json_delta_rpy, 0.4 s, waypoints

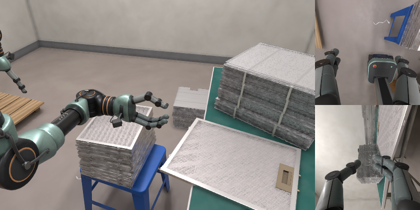R 392 -484 843, 4 -100 0, 0 0 -100, 30, tips 0 -24 145, 12 23 147, -12 23 147. L 544 238 740, 0 0 -100, 0 -100 0, 126, tips 0 75 145, 12 -74 147, -12 -74 147. Camera -167 -625 1255, 80 22 -56, 26 -97 -1

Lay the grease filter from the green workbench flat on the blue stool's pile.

{"right": {"position": {"x": -0.2, "y": 0.2, "z": -39.4}, "rotation": {"roll": 0.0, "pitch": 0.0, "yaw": 0.1}, "grip": 0.24, "thumb": {"thumb_x": 0.0, "thumb_y": -0.3, "thumb_z": 0.1}, "index": {"index_x": 0.0, "index_y": 0.4, "index_z": 0.1}, "middle": {"middle_x": 0.0, "middle_y": 0.4, "middle_z": 0.1}}, "left": {"position": {"x": -0.3, "y": -0.4, "z": -39.7}}}
